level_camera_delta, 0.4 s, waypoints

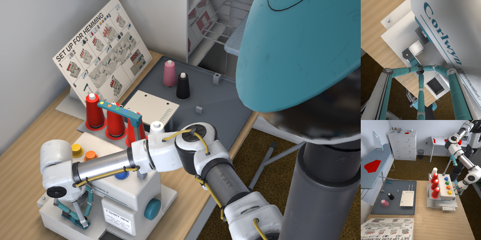R -285 1351 900, 9 99 7, 99 -8 -13, 16, tips 0 -14 199, 13 7 199, -12 8 199. Base. Camera 2243, 0 72 69, 100 0 0

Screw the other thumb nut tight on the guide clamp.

R500506500509602507501t500499500i500500500m499498500 B500500500
